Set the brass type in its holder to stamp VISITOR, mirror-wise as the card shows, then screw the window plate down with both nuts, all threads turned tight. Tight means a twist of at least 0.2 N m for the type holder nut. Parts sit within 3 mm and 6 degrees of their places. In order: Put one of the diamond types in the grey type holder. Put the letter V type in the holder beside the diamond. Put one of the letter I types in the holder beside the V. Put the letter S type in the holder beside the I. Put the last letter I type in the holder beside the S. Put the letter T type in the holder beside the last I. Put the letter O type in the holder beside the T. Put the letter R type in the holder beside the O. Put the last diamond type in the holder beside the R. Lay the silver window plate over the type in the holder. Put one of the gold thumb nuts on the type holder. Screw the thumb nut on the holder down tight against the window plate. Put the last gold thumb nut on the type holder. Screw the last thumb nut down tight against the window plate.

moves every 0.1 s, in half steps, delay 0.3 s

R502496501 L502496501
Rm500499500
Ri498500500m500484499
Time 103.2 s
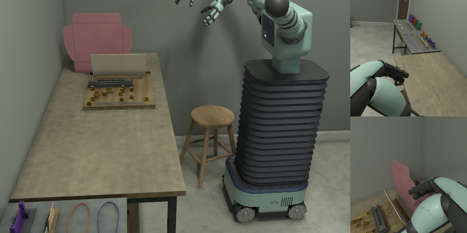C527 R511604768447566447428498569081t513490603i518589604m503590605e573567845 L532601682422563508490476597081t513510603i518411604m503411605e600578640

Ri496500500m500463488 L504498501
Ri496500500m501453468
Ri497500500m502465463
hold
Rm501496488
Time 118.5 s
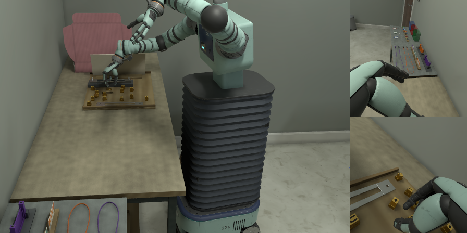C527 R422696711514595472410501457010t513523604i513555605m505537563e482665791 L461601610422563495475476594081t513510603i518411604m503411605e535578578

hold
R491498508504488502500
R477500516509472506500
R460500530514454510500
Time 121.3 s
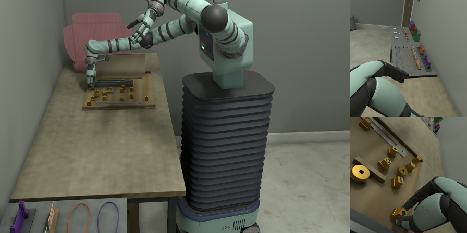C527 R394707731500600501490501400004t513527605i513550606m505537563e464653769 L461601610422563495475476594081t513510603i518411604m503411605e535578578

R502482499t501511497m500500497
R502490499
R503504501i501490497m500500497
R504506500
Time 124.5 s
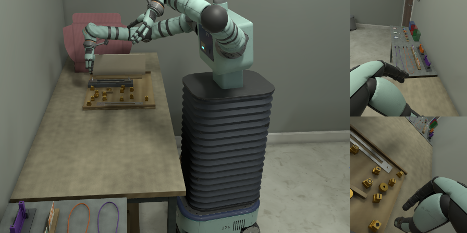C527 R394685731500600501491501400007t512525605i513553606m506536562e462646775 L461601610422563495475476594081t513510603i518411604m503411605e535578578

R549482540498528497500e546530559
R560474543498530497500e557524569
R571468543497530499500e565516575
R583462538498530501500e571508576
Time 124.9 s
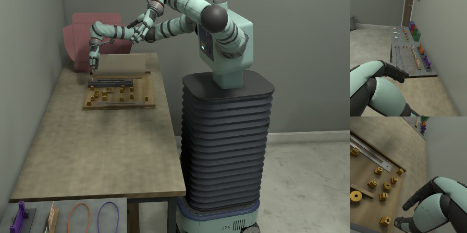C527 R399684736501600499479499402007t512525605i513553606m506536562e468650784 L461601610422563496475476594081t513510603i518411604m503411605e535578578

R593460529500528500500e572498571
R598462517502524499500e569488563
R597464506502520499500e561480554
R592472497502514499500e550476542
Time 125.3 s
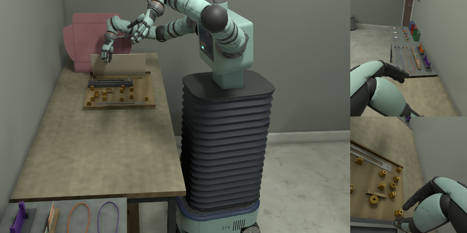C527 R416677746500600498454498411007t512525605i513553606m506536562e483654801 L461601610422563495475476594081t513510603i518411604m503411605e535578578

R579480491502508499500e540478534
R560484491502504499500e528482523
R538490493501502497500
R518496498
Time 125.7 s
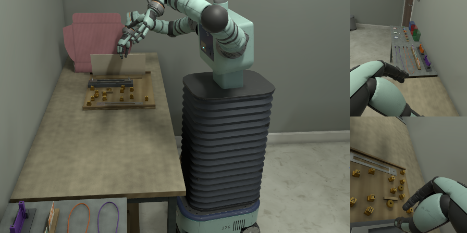C527 R437670748499600499443499418007t512525605i513553606m506536562e498650814 L461601610422563495475476594081t513510603i518411604m503411605e535578578

hold
R502496499
hold
hold
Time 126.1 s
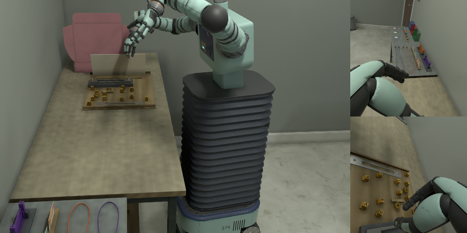C527 R443669747500600500441500419007t512525605i513553606m506536562e502647818 L461601610422563495475476594081t513510603i518411604m503411605e534578578

Re497534483
Re494570464
Re491582451
Re490580443
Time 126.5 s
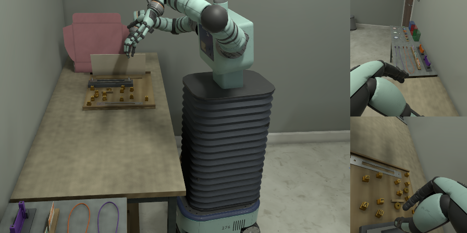C527 R443669747500600500441500419007t512525605i513553606m506536562e502647818 L461601610422563495475476594081t513510603i518411604m503411605e535578578

Re489572436
Re488564435
Re486552440
hold
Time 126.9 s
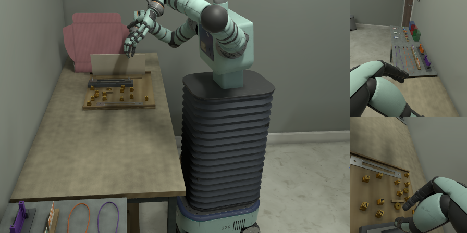C527 R443669747500600499441500419007t512525605i513553606m506536562e501663808 L461601610422563495475476594081t513510603i518411604m503411605e535578578

hold
hold
R491506489496506493500t500498500i500502500
R474518474489512486500e482514467
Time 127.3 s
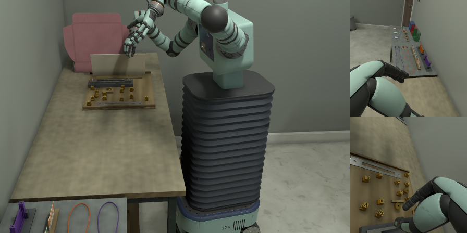C527 R443669746500600500441500419007t512525605i513553606m506536562e499674797 L461601610422563495475476594081t513510603i518411604m503411605e535578578

R455530455479518478500e472524444
R440542441472524470500e469526427
R434548435468528468500e473528418
R436548434465528470500e478526415
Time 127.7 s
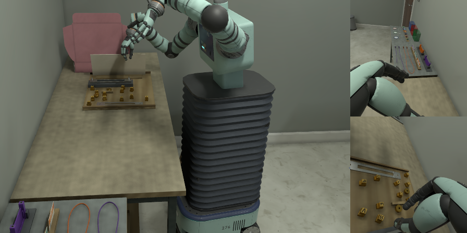C527 R439672742508599493436500423009t512523605i513555606m506536562e497675794 L461601610422563495475476594081t513510603i518411604m503411605e535578578

R437548436463528471500e482522414
R438548437463530474500e486518417
R442546440465528477500e490512424
R447544446468526482500
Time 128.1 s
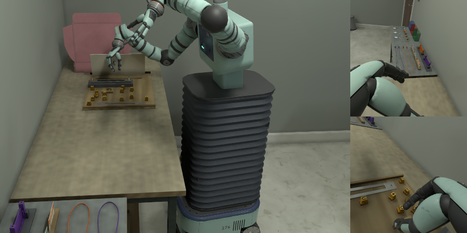C527 R425683727528589465422500437010t512523605i513555606m506536562e491680777 L461601610422563495475476594081t513510603i518411604m503411605e535578578

R460532459474520488500
R476520473481514493500
R488508489
hold
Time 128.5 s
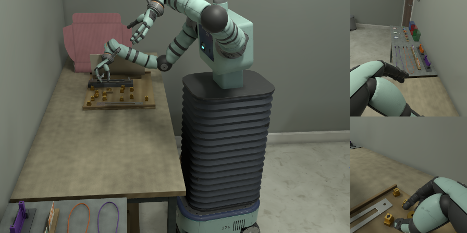C527 R414691715534573441413501451010t512523605i513555606m506536562e488683761 L461601610422563495475476594081t513510603i518411604m503411605e535578578

hold
R503496501
R502498499
R504504495
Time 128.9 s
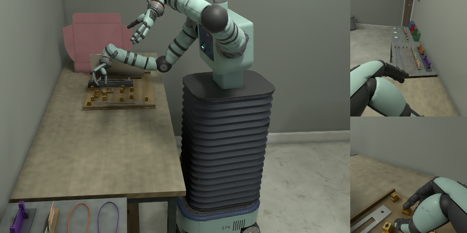C527 R410694711532567433410500457010t512523605i513555606m506536562e487683757 L461601610422563495475476594081t513510603i518411604m503411605e535578578

R508512490
R511522484
R513530480
R512530478e510506501
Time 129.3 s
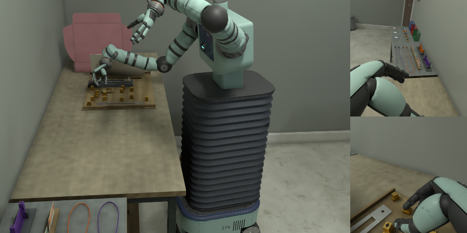C527 R410696710532567433410500457010t512523605i513555606m506536562e488683757 L461601609422563495475476594081t513510603i518411604m503411605e535578578

R512528481e508506505
R511524484e507504500
R509520485t500504500i500496500e506504499
R508514490t501506500i501494500e503502498
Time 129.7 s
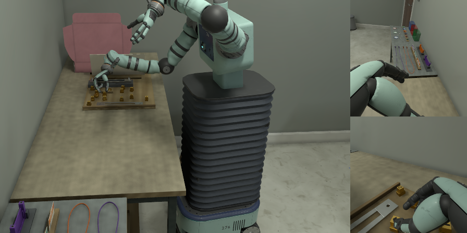C527 R413702705532567433410500457010t512523605i513555606m506536562e490685755 L461601609422563495475476594081t513510603i518411604m503411605e535578578

R506508494i501494500
R503502498t500505500i501493500
Rt500502499i500497499
Rt500506498i500493497m500500499
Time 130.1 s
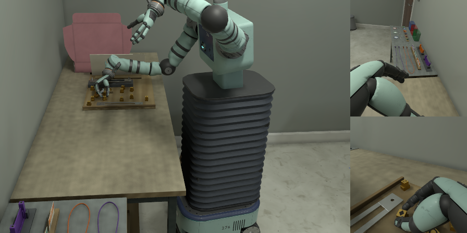C527 R414707703532567433410500457006t512526605i513552606m506536562e492686755 L461601610422563495475476594081t513510603i518411604m503411605e535578578

Rt501509497i502489496m500500497
R503494501t501511497i502489496
R501482506500506500500i502489496m500500497
R498470515500516500500t501511496m500500497
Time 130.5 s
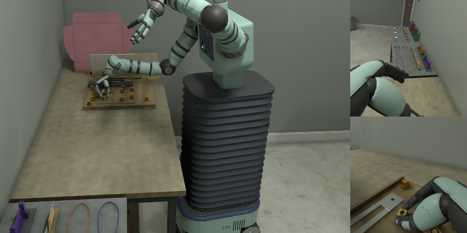C527 R414708702532567433410500457002t513528604i513550606m506536562e493686755 L461601609422563495475476594081t513510603i518411604m503411605e535578578

R494460536500542500500e533516527
R492454555500566500500m500500497e554524535
R491458562498576501500e557524528
R490466563498578501500e552518515
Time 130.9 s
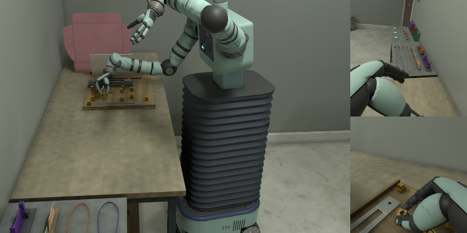C527 R413703705525567431406501466002t513528604i514549605m506536558e494687756 L461601609422563495475476594081t513510603i518411604m503411605e535578578

R490478563500578500500t501511497m500500498e543514501
R489486561500578500500e531512493
R486492558500580500500e518508487
R485496559500580500500m500501498e505504481
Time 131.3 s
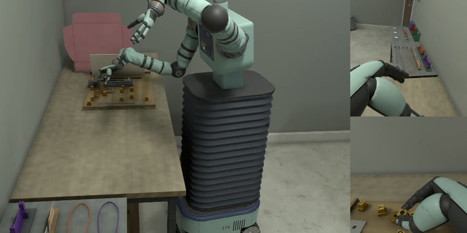C527 R410696717489567427401501516002t513528604i514549605m506536556e506692763 L461601610422563495475476594081t513510603i518411604m503411605e535578578

R485498559501580502500e491498477
R485502556503580501500e474494476
R484506557502580499500e459488476
R484508554500576500500e454484467
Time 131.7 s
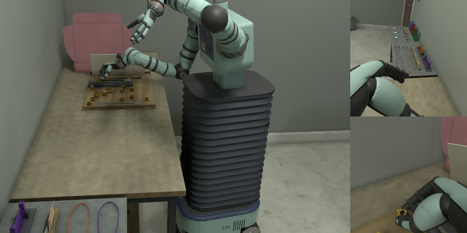C527 R405695733446567449433501574002t513528604i514549605m506537553e511694760 L461601609422563495475476594081t513510603i518411604m503411605e535578578

R489512535502552499500e467488469
R496516517502524499500
hold
hold
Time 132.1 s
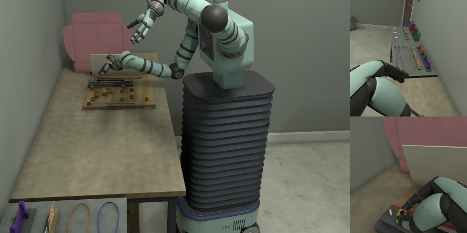C527 R401696745427567486482501598002t512528604i514549605m506537553e504692755 L461601609422563495475476594081t513510603i518411604m503411605e535578578

R503498501
hold
hold
hold
